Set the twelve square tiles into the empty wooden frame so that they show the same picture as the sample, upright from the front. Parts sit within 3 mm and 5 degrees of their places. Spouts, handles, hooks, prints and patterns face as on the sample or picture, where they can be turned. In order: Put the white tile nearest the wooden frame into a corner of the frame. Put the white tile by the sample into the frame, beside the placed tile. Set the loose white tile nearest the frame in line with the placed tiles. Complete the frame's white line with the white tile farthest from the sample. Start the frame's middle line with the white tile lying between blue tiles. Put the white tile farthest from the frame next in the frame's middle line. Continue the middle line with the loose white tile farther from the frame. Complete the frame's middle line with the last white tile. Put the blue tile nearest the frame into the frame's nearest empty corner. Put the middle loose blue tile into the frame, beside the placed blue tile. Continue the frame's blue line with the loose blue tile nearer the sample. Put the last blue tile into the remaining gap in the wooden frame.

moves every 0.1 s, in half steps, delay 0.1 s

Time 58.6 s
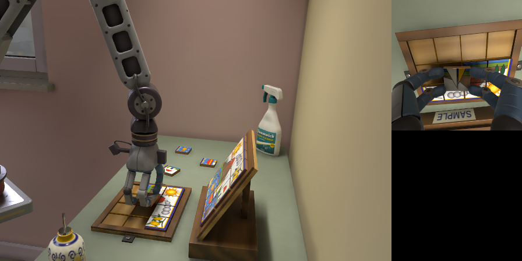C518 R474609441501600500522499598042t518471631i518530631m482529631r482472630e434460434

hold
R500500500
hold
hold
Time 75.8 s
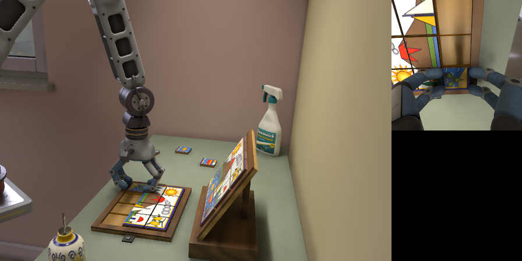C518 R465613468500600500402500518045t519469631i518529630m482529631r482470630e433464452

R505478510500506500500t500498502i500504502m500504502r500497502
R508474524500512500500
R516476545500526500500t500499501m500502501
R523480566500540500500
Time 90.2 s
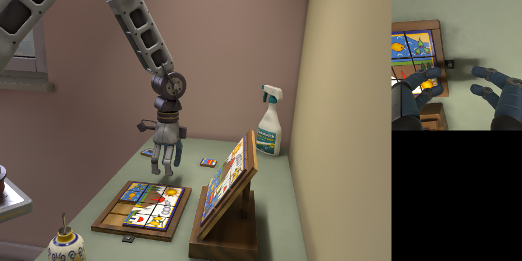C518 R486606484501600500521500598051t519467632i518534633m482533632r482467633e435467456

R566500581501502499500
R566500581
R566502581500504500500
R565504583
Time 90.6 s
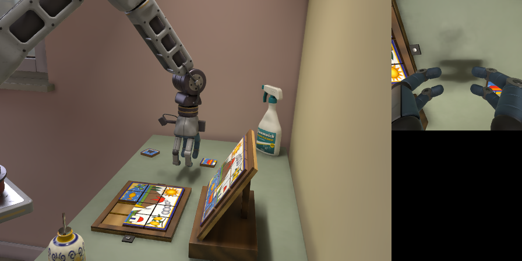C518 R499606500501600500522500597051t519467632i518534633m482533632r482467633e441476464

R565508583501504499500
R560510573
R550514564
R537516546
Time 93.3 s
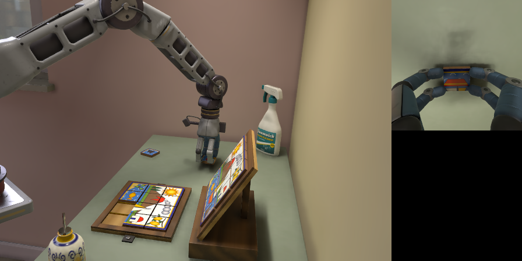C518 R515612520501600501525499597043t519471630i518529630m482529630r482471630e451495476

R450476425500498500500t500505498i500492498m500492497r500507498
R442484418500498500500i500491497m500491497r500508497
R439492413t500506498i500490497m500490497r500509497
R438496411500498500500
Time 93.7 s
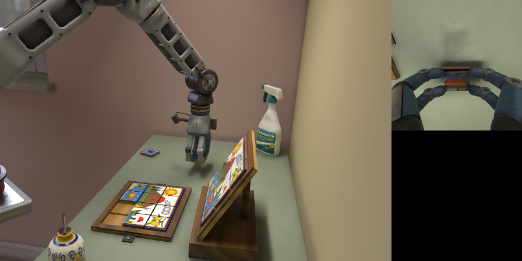C518 R505607506501600501523499597043t519471631i518529630m482529630r482471630e445482468

R438500411t500506497m500490496
R439500413499496501500
R439500413
R439500413
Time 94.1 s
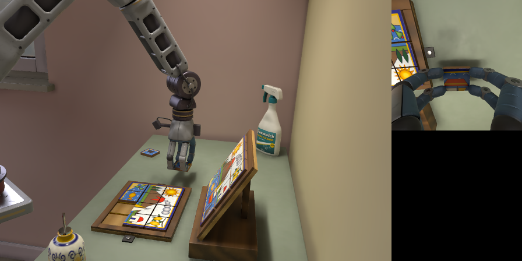C518 R493606488501600501522499598042t519471631i518529630m482529631r482471630e439471459

R439500413500498500500
R439500413
R439500413499498501500
R439500413499498501500
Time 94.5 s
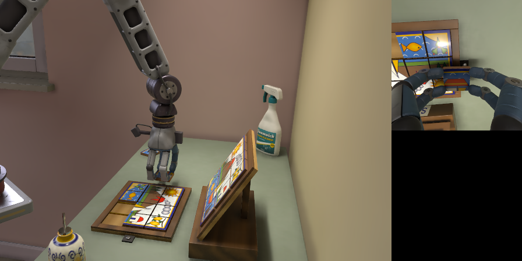C518 R481606471501600501520498598042t519471631i518529630m482529631r482471630e434464449

R439502413499496501500
R441504414
R447510422499498499500
R453512431
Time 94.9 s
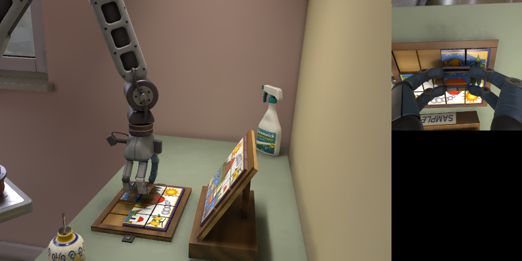C518 R468607453501600501518499598042t519471631i518529630m482529631r482471630e430459440

R464514450
R479512470499498501500
R491508486
hold
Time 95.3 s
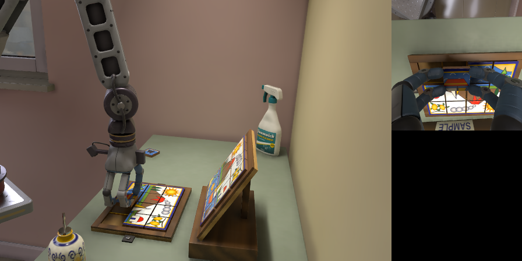C518 R461610442501600501517499599042t519471631i518529630m482529631r482471630e430458435

hold
hold
R499506501500502500500
R497510503
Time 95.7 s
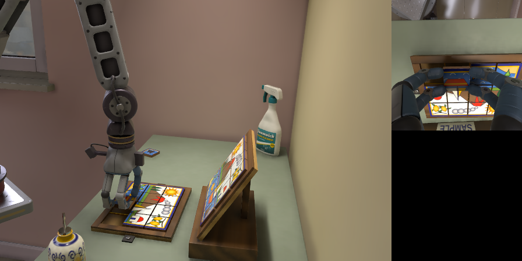C518 R461610441501600500517500599042t519471631i518529630m482529631r482471630e430458435

R497514503
R499514501
R500512500
R500508500t500505498i500493498m500492497r500507498
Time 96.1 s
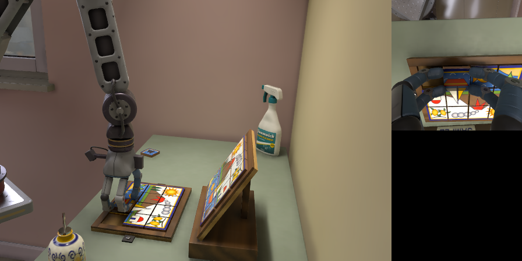C518 R460613442501600500518499598042t519471631i518529630m482529631r482471630e432460436

R500506500t500502499i500498499m500497499r500502499
Rt500499500i500501500m500501500r500499500
hold
R501498499t500498500i500502500m500502500r500499500
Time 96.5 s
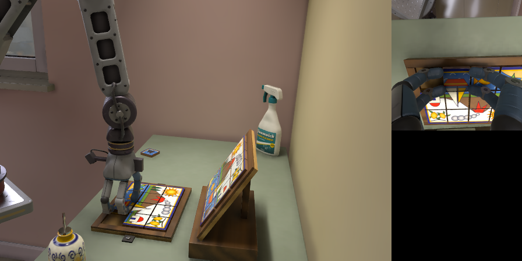C518 R460614442501600500517499598043t519470631i518529630m482529630r482471630e434461436

R500492500r500498500
R501484501
R500478511t500498502i500503502m500503502r500497502
R502474524500502500500
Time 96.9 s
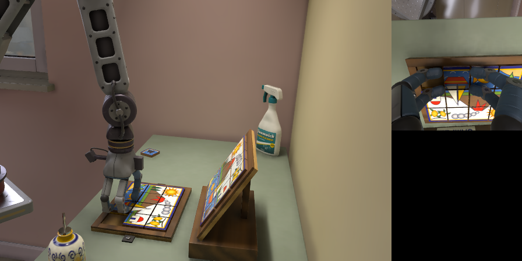C518 R460612442501600500518499598046t519469631i518531630m482530630r482469630e432460436

R502476548500506500500
R504480569500508500500
R506486590500510500500
R506488602500510500500
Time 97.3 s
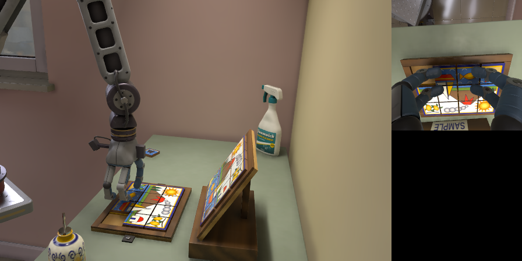C518 R461608451501600500521500598050t519467632i518533632m482533632r482467632e427457440

R505494606500510500500
R505498606500510500500
R506502607501512501500
R505502609501512501500
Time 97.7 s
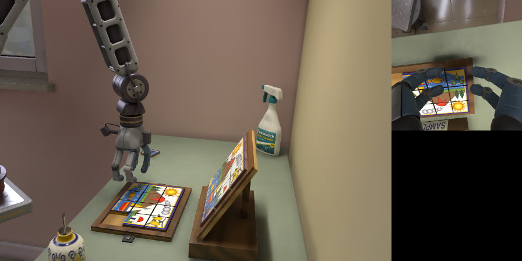C518 R462606472501600500528500596050t519467632i518533632m482533632r482467632e425459451

R505500606503512500500
R505500606501510499500
R505500606500510500500
R505500609500512500500
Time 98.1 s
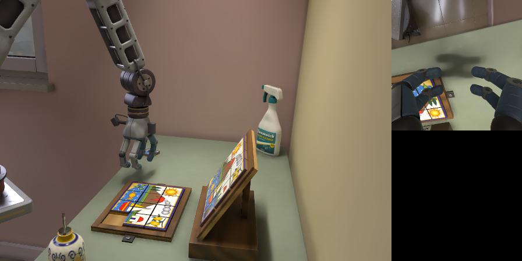C518 R463606493501600500536499593050t519467632i518533632m482533632r482467632e424463463

R506500607503512500500
R506500607503510500500
R505504606501510501500
R503506605500512500500
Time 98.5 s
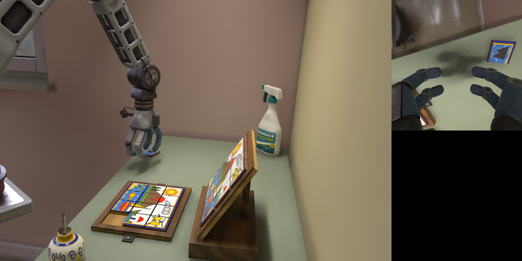C518 R464606515501600500543499590050t519467632i518533632m482533632r482467632e423468474

R506512596500510500500
R504514583501508499500
R505518559503506500500
R503514538503504500500
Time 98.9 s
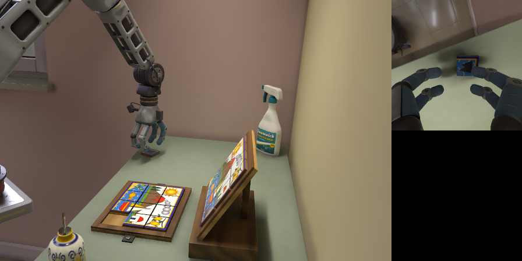C518 R465608535501600500549500587050t519467632i518533632m482533632r482467632e424476485

R502510518
hold
R500502500500500500500
hold
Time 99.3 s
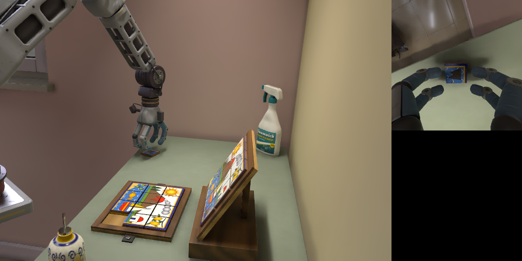C518 R465610540501600501551499586050t519467632i518533632m482533632r482467632e424480488

hold
R500512497
R500524497
R499532499
R500526500t500502498i500499498m500499498r500501498
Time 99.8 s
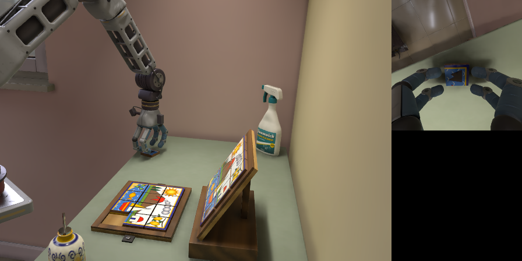C518 R465613540501600500551499586050t519467632i518533632m482533632r482467632e425481488

R500518500t500503498i500496499m500497499r500504499
R500510500t500501499i500499499m500499499r500501499
Rt500503500i500496500m500497500r500503500
Ri500495500m500495500r500505500
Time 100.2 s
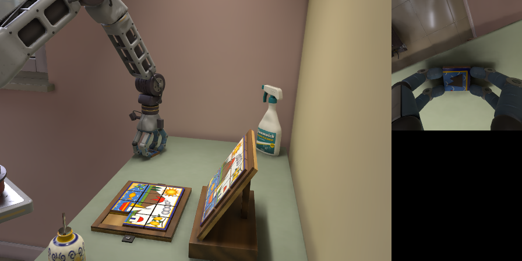C518 R465617540501600501551499586046t519469631i518531631m482531631r482469631e426483490

Ri500499500m500499500
Rt500499500i500497499m500497499r500503499
Rt500502499i500494497m500494497r500506497
Rr500505497
R500494500i500495498
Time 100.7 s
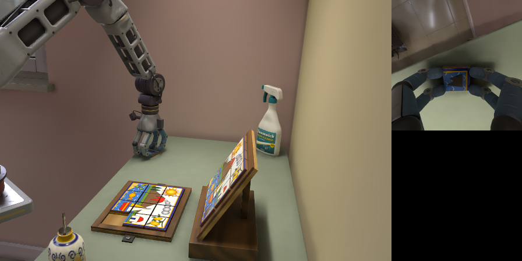C518 R465616540501600501551499586043t519470631i518529630m482529630r482471631e426483490

R500484497m500495499
R500470489500494500500
R499462477500488500500t500503499i500495498r500506498
R497462453500478500500i500494498m500494498r500507498
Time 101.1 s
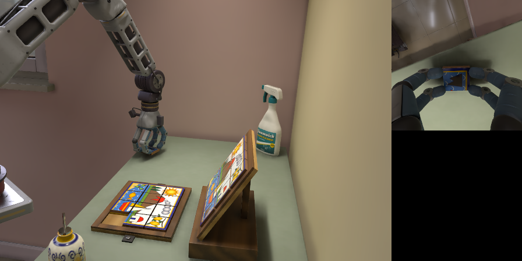C518 R465613538501600501549499587043t519470631i518528630m482529630r482471630e425481488

R495468429500466500500t500504499i500493498m500493498r500508498
R493476403500452500500i500492497m500492497r500509497
R494484387500442500500t500505498i500491497m500491497r500510496
R493490376499438501500t500506498i500490497m500490497r500511496
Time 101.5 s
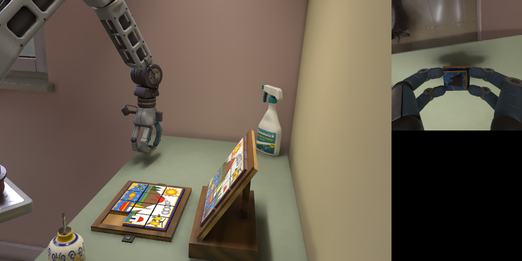C518 R464607523501600501524499597043t519470631i518528630m482529630r482471631e424472479

R492496374497436500500
R492500374497436500500
R492500374500436500500
R493500373500436500500
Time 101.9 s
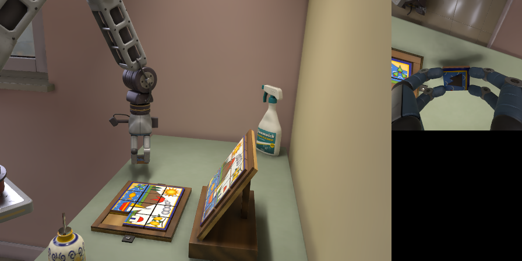C518 R462606497501600500480500598042t519470631i518528630m482529631r482471631e424464466

R492498374500436500500
R492500374497436500500
R492500374497436500500
R492500374497436500500
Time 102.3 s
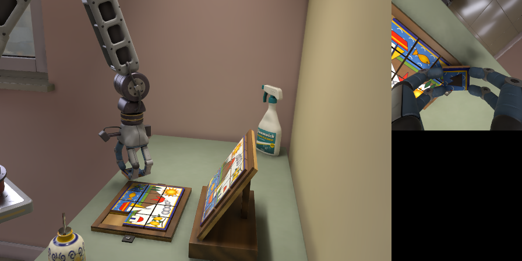C518 R461606472501600501440500580042t519470631i518528630m482529631r482471631e424459453

R492500374500436500500
R492502374500436500500
R493504379499438499500
R494508393497446500500
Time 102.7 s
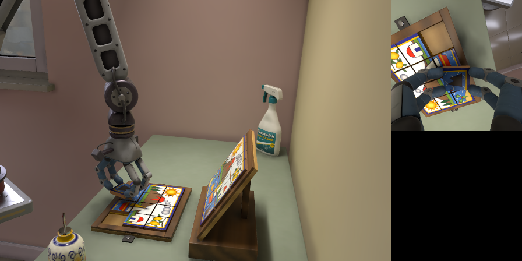C518 R459606446501600501411500546042t519470631i518528630m482529631r482471631e425456438

R496512414497456500500
R498514441497468500500
R499512463499480499500
R499508483500490500500
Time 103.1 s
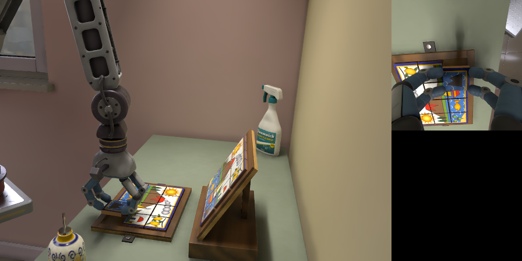C518 R458609430501600500402501520042t519470631i518528630m482529631r482471631e428456428

R500502494
hold
hold
hold
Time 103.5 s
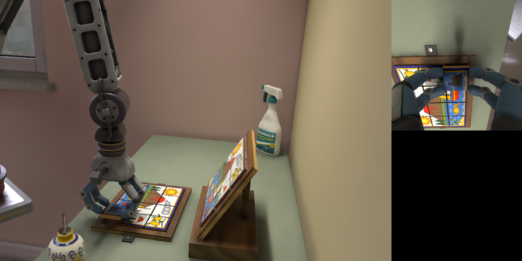C518 R458609429501600500401501517042t519470631i518528630m482529631r482471631e429457427

R501508501
R501514501499502499500
R501518501
R500516500
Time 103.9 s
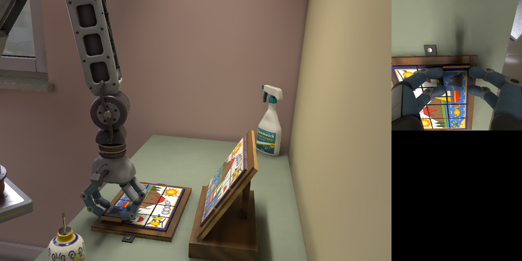C518 R458611429501600499402501518042t519470631i518528630m482529631r482471631e431458427

R500512500
R500508500t500505498i500493498m500493497r500508497
R500506500t500502499i500497499m500497499r500503499
Rt500499500i500501500m500501500r500499500
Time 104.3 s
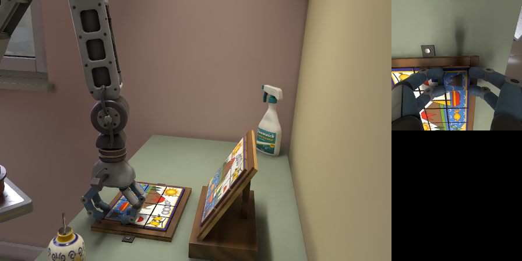C518 R458614429501600499402501518042t519470631i518528630m482529631r482471631e433460428

hold
R500498500t500498500i500501500m500501500r500498500
R500492500i500502500m500502500r500498500
R500484500
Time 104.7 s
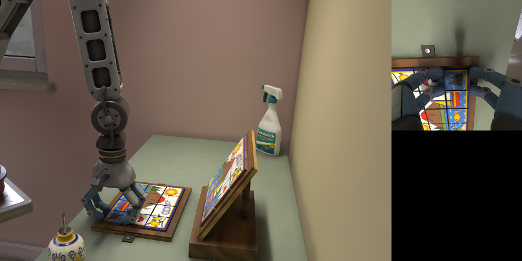C518 R458614429501600499402502518045t519469631i518529630m482530631r482470630e434460428

R500474500t500498502i500503502m500503502r500497502
R501466501i500503502
R506470505t500495506i500506506m500505506r500494506
R510474512t500493510i500508510m500508510r500492510
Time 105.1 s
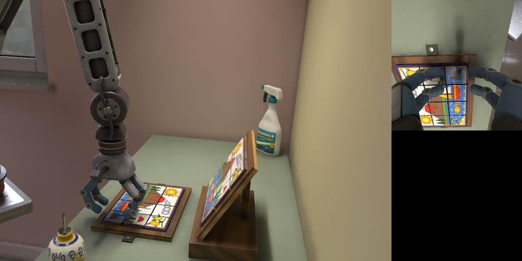C518 R459608429501600499402502518050t519466633i518533632m482533632r482467632e429457427

R518462519501500501500t500492512i500506511m500508512r500494511
R523444525t500491509i500510510m500510510r500490510
R525426526t500491505i500511506m500510506r500489506
R525418526t500490502i500512503m500511502r500488503
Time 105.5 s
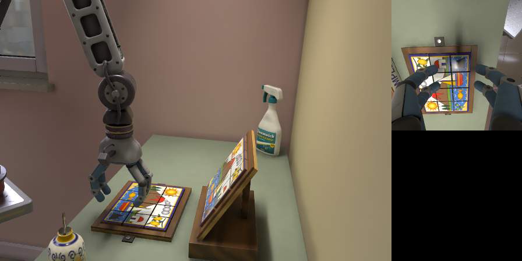C518 R462599433501600500402501518073t519456646i518544645m482545646r482455645e421453428

R523412525t500489500i500511500m500511500r500489500
R525416526t500488500i500511500m500511500r500489500
R525424526t500488500i500512500m500512500r500489500
R525438526t500489500i500512500m500512500r500488500
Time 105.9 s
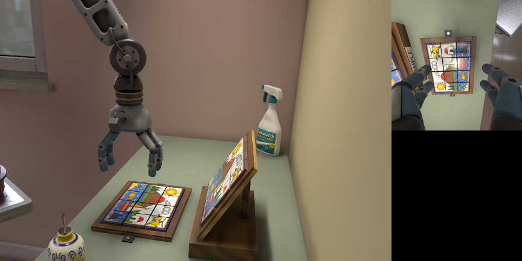C518 R467582438501600500402501518101t519442647i518559647m482558647r482441647e408447428

R522458521t500491500i500511499m500511499r500489499
R517478516t500493501i500509500m500510500r500490500
R509492508t500494500i500506500m500506500r500494500
Rt500496499
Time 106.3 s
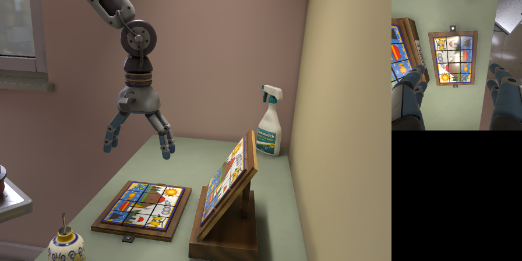C518 R471574442501600500402501518126t519429647i518573646m482573647r482427646e403446429

R500500500
hold
hold
hold
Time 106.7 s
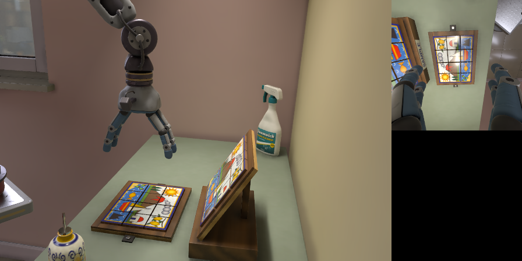C518 R471574442501600500402501518126t519427646i518574647m482574647r482426647e404446429

hold
hold
hold
hold
